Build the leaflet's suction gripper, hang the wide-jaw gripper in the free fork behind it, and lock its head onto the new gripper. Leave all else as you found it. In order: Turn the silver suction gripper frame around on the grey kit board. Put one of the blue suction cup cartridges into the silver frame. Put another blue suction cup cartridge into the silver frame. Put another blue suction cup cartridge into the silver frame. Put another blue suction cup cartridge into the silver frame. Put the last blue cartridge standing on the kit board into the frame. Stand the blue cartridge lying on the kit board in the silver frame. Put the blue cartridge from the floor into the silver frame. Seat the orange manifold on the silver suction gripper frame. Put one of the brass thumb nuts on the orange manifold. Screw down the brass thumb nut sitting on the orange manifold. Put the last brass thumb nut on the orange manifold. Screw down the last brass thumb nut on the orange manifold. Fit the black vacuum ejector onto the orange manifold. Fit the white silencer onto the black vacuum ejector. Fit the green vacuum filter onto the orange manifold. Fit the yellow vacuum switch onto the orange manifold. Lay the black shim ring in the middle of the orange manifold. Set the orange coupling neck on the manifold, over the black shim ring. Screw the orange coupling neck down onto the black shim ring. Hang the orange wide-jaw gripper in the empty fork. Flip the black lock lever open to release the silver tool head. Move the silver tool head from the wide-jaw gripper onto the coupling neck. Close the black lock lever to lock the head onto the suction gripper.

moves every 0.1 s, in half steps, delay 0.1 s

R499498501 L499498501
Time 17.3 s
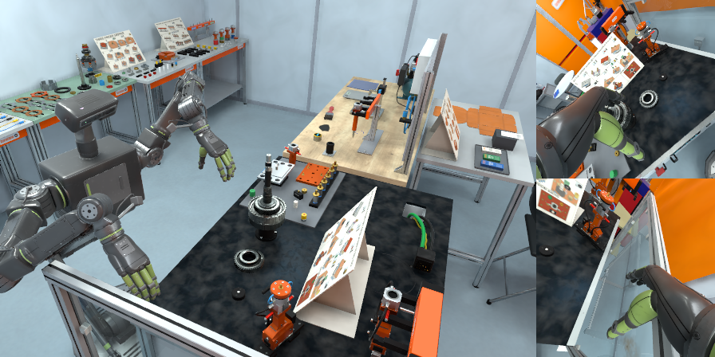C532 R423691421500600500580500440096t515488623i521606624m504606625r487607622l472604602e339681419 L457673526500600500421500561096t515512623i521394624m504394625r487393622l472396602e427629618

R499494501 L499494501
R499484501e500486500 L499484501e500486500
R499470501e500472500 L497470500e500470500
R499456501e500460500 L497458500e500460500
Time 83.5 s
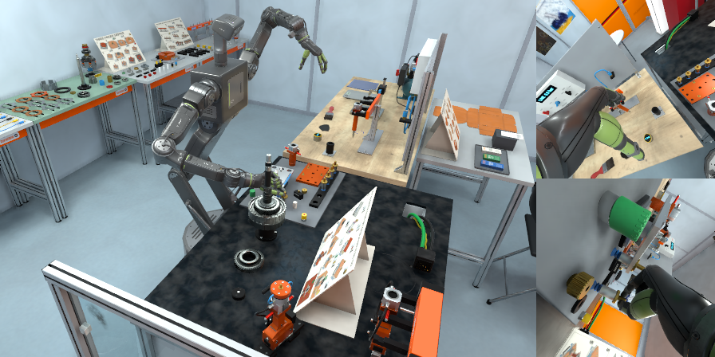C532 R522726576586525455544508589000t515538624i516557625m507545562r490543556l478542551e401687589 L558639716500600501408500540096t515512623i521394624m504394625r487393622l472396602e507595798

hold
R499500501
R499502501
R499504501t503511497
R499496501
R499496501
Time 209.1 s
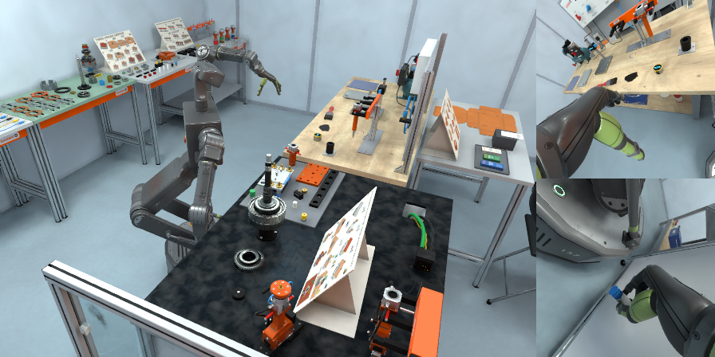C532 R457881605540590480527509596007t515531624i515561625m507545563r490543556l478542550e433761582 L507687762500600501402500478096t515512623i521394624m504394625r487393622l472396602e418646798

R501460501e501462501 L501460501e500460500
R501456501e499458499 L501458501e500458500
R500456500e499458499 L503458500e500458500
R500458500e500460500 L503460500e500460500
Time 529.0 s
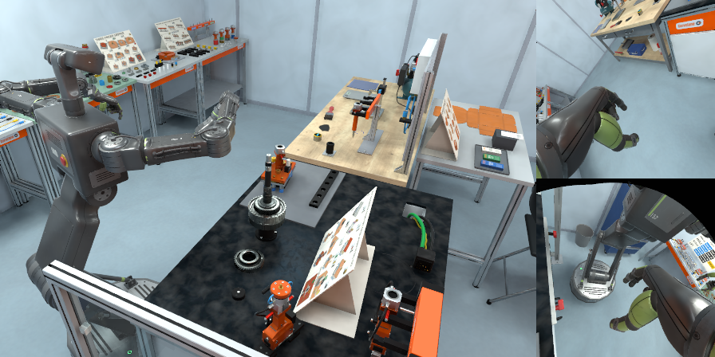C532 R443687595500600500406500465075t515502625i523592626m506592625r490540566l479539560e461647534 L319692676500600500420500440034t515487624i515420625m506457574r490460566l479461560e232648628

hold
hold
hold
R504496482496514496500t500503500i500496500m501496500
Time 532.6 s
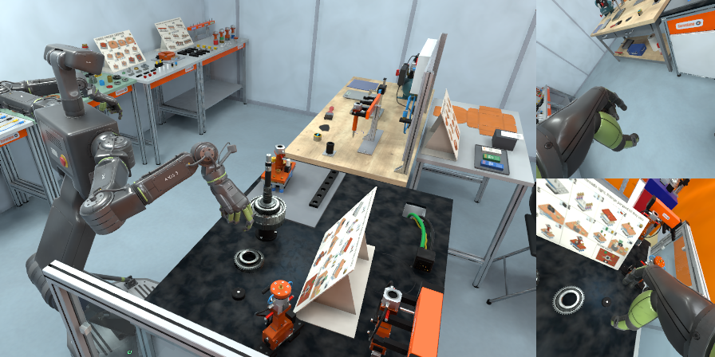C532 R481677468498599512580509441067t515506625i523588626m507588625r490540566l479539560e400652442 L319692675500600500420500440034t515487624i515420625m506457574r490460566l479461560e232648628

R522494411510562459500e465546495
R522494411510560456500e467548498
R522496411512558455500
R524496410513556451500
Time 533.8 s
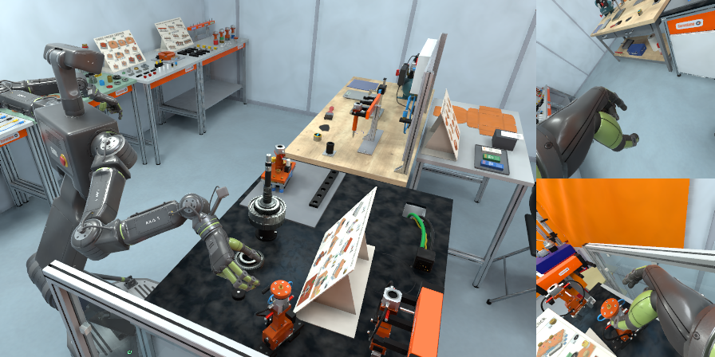C532 R496674417582556493492500400067t515506625i523588626m507588625r490540566l479539560e388676444 L319692675500600500420500440034t515487624i515420625m506457574r490460566l479461560e232647628

hold
R500498503
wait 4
R503498506
hold
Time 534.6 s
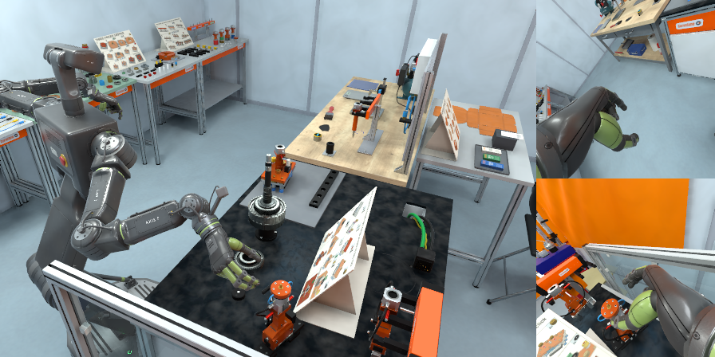C532 R496674417582556493492500400067t515506625i523588626m507588625r490540566l479539560e388676444 L319692675500600500420500440034t515487624i515420625m506457574r490460566l479461560e232647628

hold
R501498504
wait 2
R510512502499502499500
R523530500
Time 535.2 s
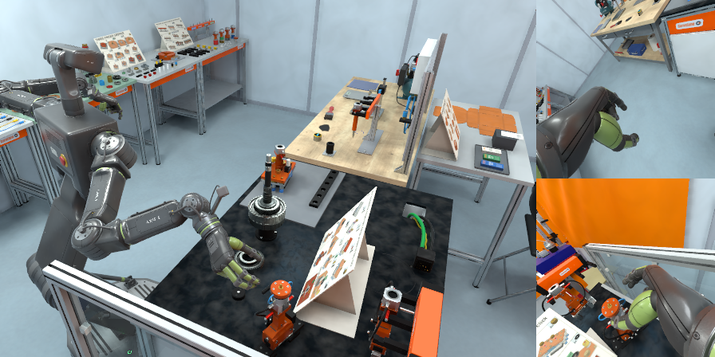C532 R497674418582556493492500400067t515506625i523588626m507588625r490540566l479539560e388676444 L319692675500600500420500440034t515487624i515420625m506457574r490460566l479461560e232647628

R537544501497504500500
R544550499
R545548498
R541540496i500499499m500498500
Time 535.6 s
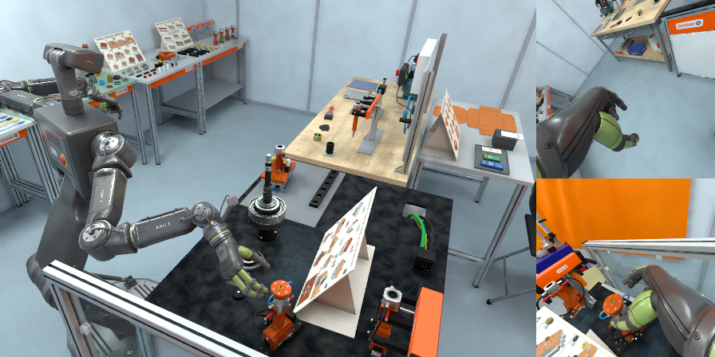C532 R503683417583556491489499401067t515506625i523588626m507588625r490540566l479539560e393678445 L319692675500600500420500440034t515487624i515420625m506457574r490460566l479461560e232647628

R534526498t500505500i500498500m500496500r500500499
R525516500t500499499i500499500m500499500
R516508502t500509499i500494500m500495499l500500499
Rt500499500i501500500m500501500l501500500
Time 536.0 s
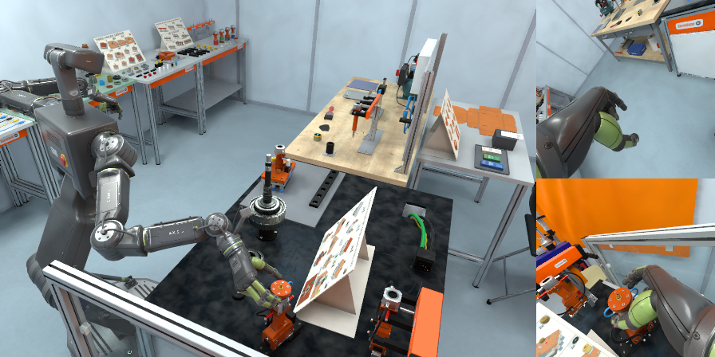C532 R511689416583555491489499401063t515508625i523586625m507586625r490540566l479539560e399679446 L319692675500600500420500440034t515487624i515420625m506457574r490460566l479461560e232647628

hold
Rt500502500i500497500m500498501r500500501
Rm500495500
Ri500495500
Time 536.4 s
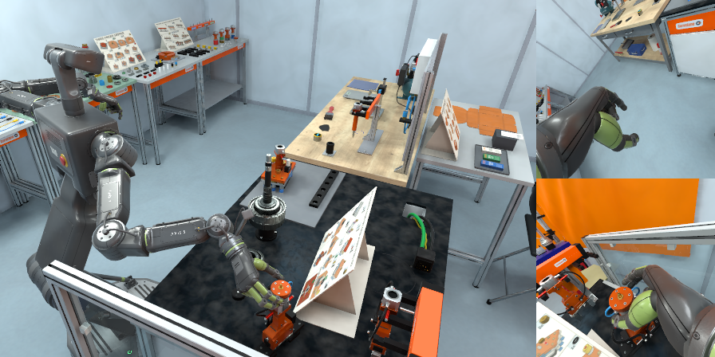C532 R512690416583556491489499401061t515509625i524585625m507585625r490540566l479539559e400679446 L319692675500600500420500440034t515487624i515420625m506457574r490460566l479461560e232647628

Rt500504500i500495500m500495500
Rt500504500i500495500m500495500
Rt500504500i500495500m500495500
Rt500499500i500501500m500495500
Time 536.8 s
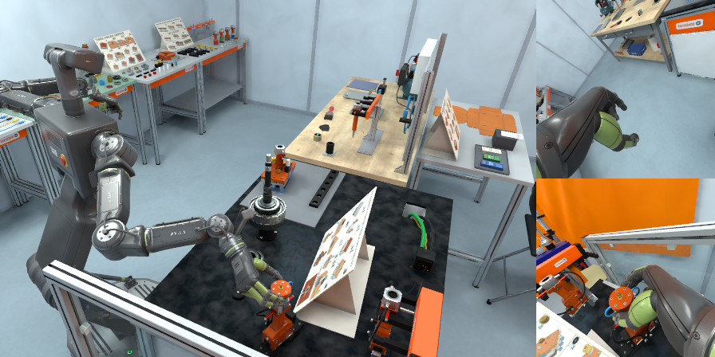C532 R512690416583556491489499401050t515514624i524579625m507578625r490540566l479539560e400679446 L319692675500600500420500440034t515487624i515420625m506457574r490460566l479461560e232647628

Ri500501500m500495500
R501498504m500495500
Rm500495500
Rt500513498i499494499m500495498r500500499l500500499
Rt502530494i499485498m499487495r500500497l500500498
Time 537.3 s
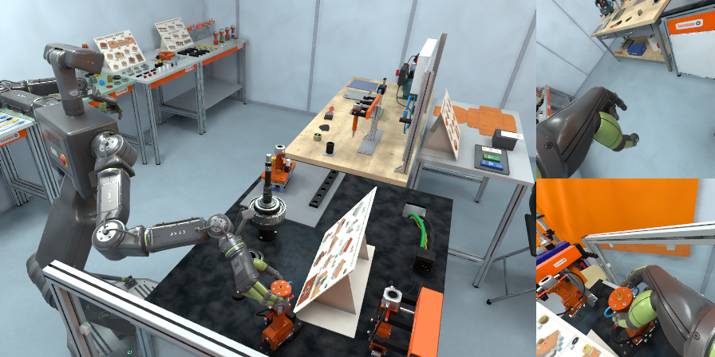C532 R512690416583556490489499401049t515512624i524579626m507573626r490540566l479539560e400679446 L319692675500600500420500440034t515487624i515420625m506457574r490460566l479461560e232647628

Rt504544486i498478495m499480491l500500497
Rt504543485i498478495m499479491r500500497
Rt504544484i498476494m499476491r500500497l501500497
Rr500500497
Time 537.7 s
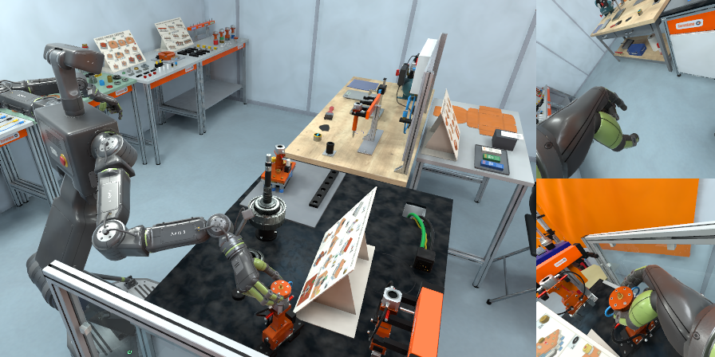C532 R512690416583556491489499401043t515517624i524577625m506572625r490540563l479539557e400679446 L319692675500600500420500440034t515487624i515420625m506457574r490460566l479461560e232647628

Rm499477491r500500497l501501498
Rt504536489i498480496m500481493r500500497l500500498
R501490501t503532491i498482496m500483494l500500498
R501480501r500501497l500500498
R501466504t504536489i498481496m499481493
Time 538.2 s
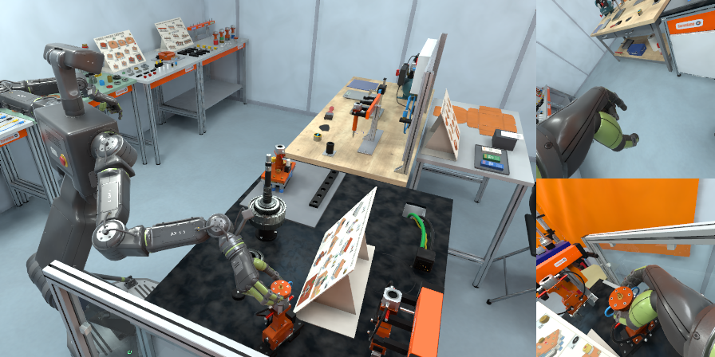C532 R512690416582556491489500401043t515516624i524577625m506572625r491540559l479539553e400679446 L319692675500600500420500440034t515487624i515420625m506457574r490460566l479461560e232647628

R500448506t505540487i498478495m500479492l500501499
R499430501497498497500t508544484i498477494m500477490r499501499
R499412493497494497500t511545484i498477494m499476490l500501499
R500420483496482499500r499501499l500501499
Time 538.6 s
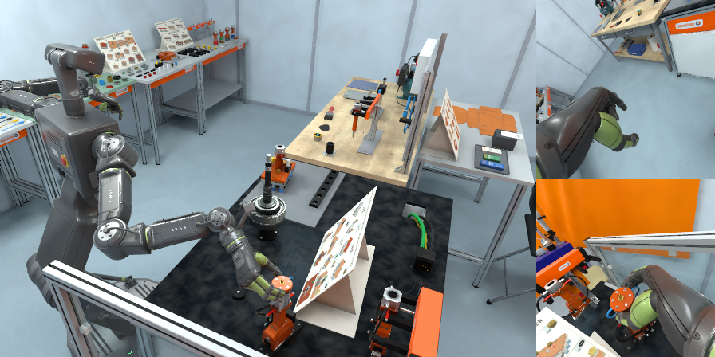C532 R512683415582556491490499401043t510516624i523576625m506573625r490541557l479540552e401676446 L319692675500600500420500440034t515487624i515420625m506457574r490460566l479461560e232647628

R505444473494472500500r500502499
R506462463494466500500
R508464462494466497500
R505468468494472497500
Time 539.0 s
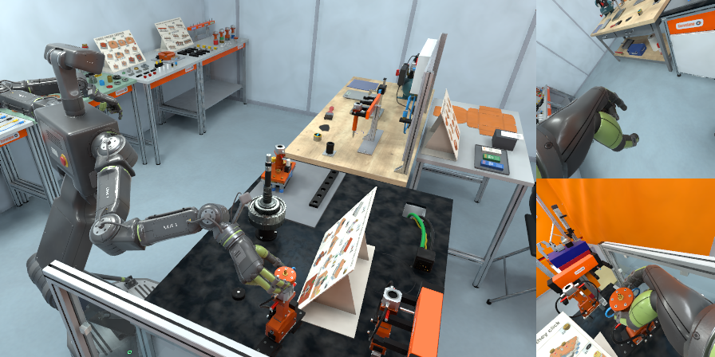C532 R513672411583556502504497400043t513516624i522576625m504571625r490542556l478541551e400671444 L319692675500600500420500440034t515487624i515420625m506457574r490460566l479461560e232647628

R502472479496478499500
R500476492497486497500
hold
hold
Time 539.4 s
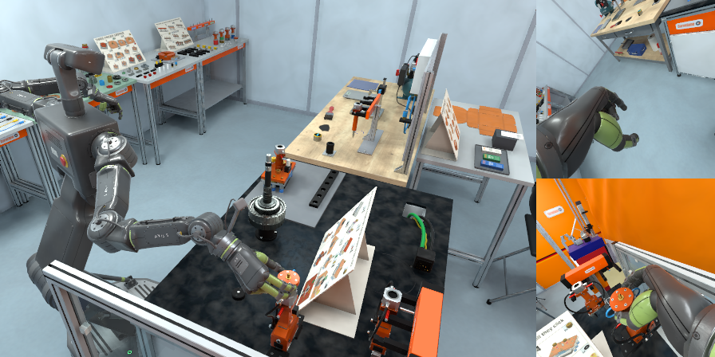C532 R515668404581556517525494403043t512516624i522576625m504571625r490543556l478541551e400668443 L319692675500600500420500440034t515487624i515420625m506457574r490460566l479461560e232647628

hold
Rt509546483m501478491l500501500
hold
hold
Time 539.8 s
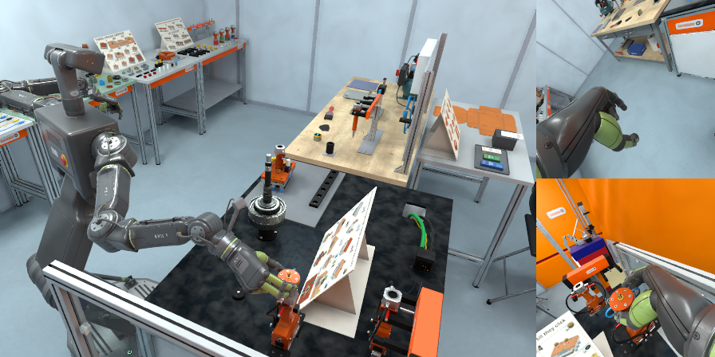C532 R515668404581556517525493403043t513516624i522576625m504571625r490543556l478541551e400668443 L319692675500600500420500440034t515487624i515420625m506457574r490460566l479461560e232647628

R496490504
hold
hold
hold
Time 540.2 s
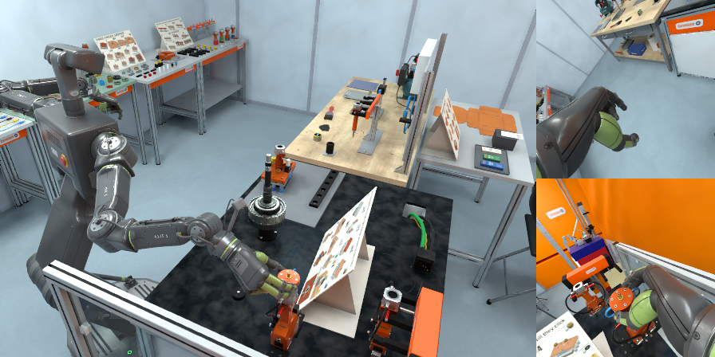C532 R515668404581556517525494403043t514516624i522576625m504571625r490543556l478542551e400668443 L319692675500600500420500440034t515487624i515420625m506457574r490460566l479461560e232647628

R496488507
hold
R494488506
hold
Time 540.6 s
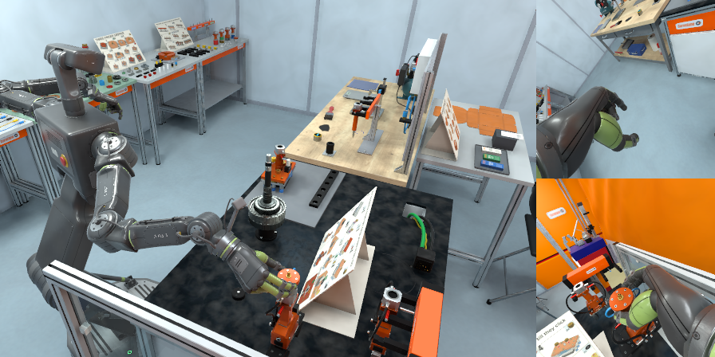C532 R515668404581556517525494403043t514516624i522576625m504571625r490543556l478542551e400668443 L319692675500600500420500440034t515487624i515420625m506457574r490460566l479461560e232647628

hold
hold
hold
hold
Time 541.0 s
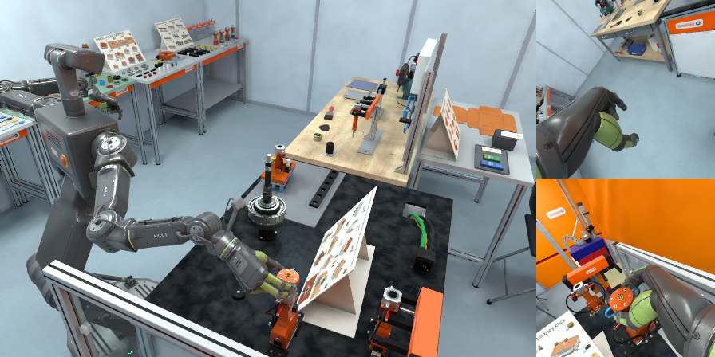C532 R515667404581556517525494403043t514516624i522576625m504571625r490543556l478542551e400668443 L319692675500600500420500440034t515487624i515420625m506457574r490460566l479461560e232647628

hold
Re494480494
Re490462490
Re486456491
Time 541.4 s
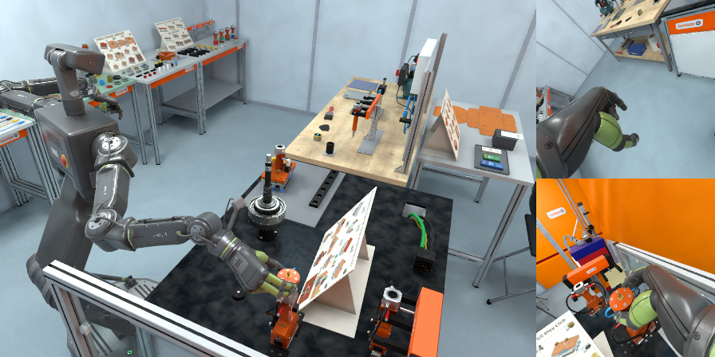C532 R515668405581556517525493403043t514516624i522576625m504571625r490543556l478542551e399666443 L319692675500600500420500440034t515487624i515420625m506457574r490460566l479461560e232648628

Re490456493
Re489448494
R496490501e492448494
Re499460499
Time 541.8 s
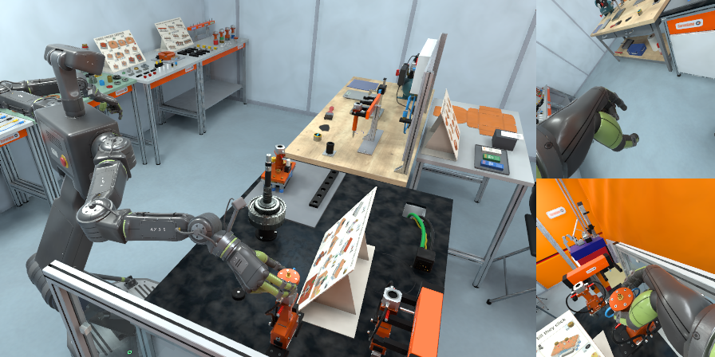C532 R515668405581556517525494403043t514516624i522576625m504571625r490543556l478542551e397657441 L319692675500600500420500440034t515487624i515420625m506457574r490460566l479461560e232648628

hold
hold
hold
hold
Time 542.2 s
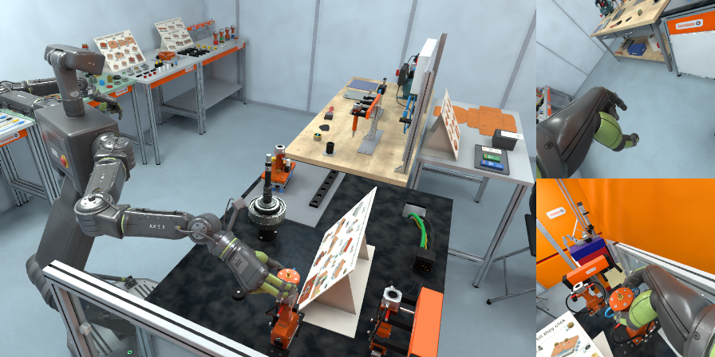C532 R515668404581556517525494403043t514516624i522576625m504571625r490543556l478542551e396652441 L319692675500600500420500440034t515487624i515420625m506457574r490460566l479461560e232648628

hold
hold
B500496500
B500486501
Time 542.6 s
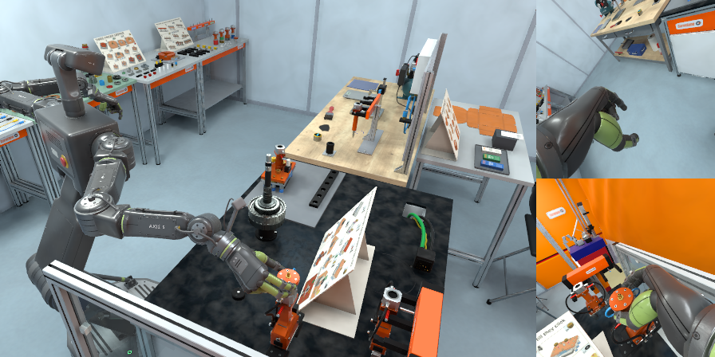C532 R515668404581556517525494403043t514516624i522576625m504571625r490543556l478542551e396652441 L319692675500600500420500440034t515487624i515420625m506457574r490460566l479461560e232648628

B500474501
R504498499 B501462501
Rt506546483m501479492 B501453502
B501448502
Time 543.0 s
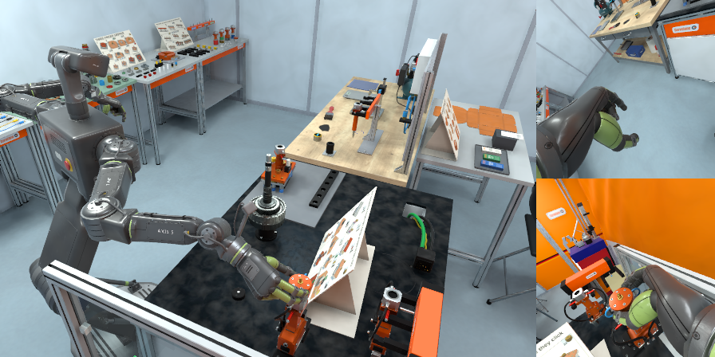C532 R523667397581556517525493403043t515515625i522576625m504571625r490543556l478542551e404652434 L327692667501600500420500440034t515487624i515420625m506457574r490460566l479461560e239648621

B500449502
B500453502
B501460502
B501470501
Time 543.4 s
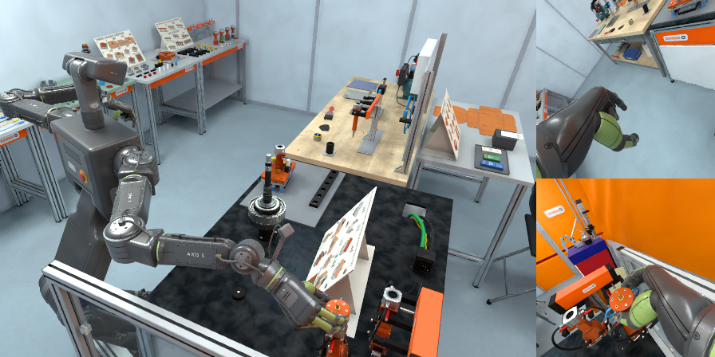C532 R540669384581556518526494404043t512516624i523576625m505572626r490543556l478542551e420652420 L342692652500600501420500439034t515487624i515420625m506457574r490460566l479461560e254648605

B500483501
hold
hold
hold
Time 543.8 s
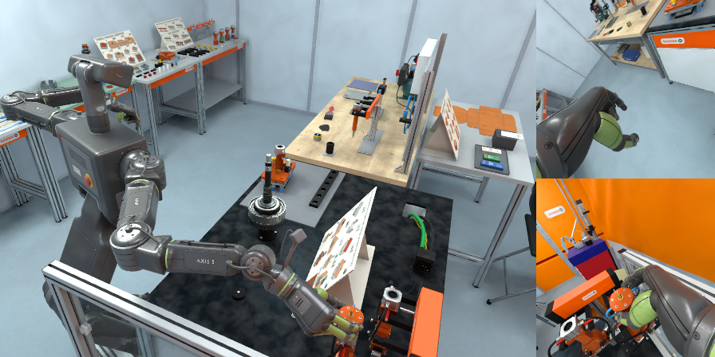C532 R547668379581556518526494404043t512516624i523576625m505572626r490543556l478542551e426652414 L348692647500600501421500439034t515487624i515420625m506457574r490460566l479461560e260648599

hold
hold
hold
hold
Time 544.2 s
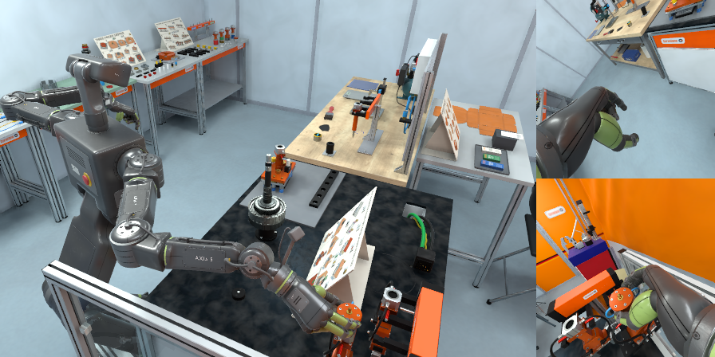C532 R546667380581556518526494404043t513516624i523576625m505572626r490543556l478542551e427652415 L347692648500600500421500439034t515487624i515420625m506457574r490460566l479461560e260648600

hold
Rt510546483m500478491
hold
hold
